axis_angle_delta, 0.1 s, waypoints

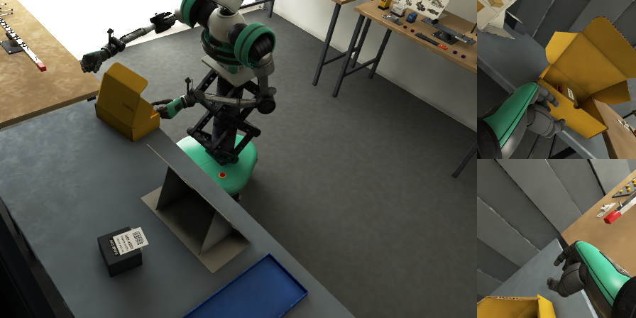R 622 -261 955, 56 80 -22, 82 -58 0, 16, tips 15 25 124, 15 69 125, 6 44 74, -10 40 66, -22 39 60. L 465 1 851, 62 -75 -24, -77 -63 -1, 17, tips 15 -24 125, 15 -69 125, 6 -43 74, -10 -40 66, -21 -39 59. Base. Camera 1294 1306 2059, -54 -47 -70, -74 66 12

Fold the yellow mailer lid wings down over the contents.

right position: 0.0 0.1 0.0; gripper: 1.6; thumb: 0.0 -0.1 0.0; index: 0.0 0.0 0.0; middle: 0.0 0.0 -0.1; ring: 0.0 0.1 0.0; little: 0.0 -0.1 -0.1
left position: 1.4 0.6 0.1; rotation: 0.14 0.07 0.99 0.8; gripper: 1.7; thumb: 0.0 0.0 0.0; index: 0.1 0.0 0.0; middle: 0.0 0.0 0.0; ring: 0.0 -0.1 0.0; little: -0.1 0.0 0.0
base: 0.0 0.0 0.0
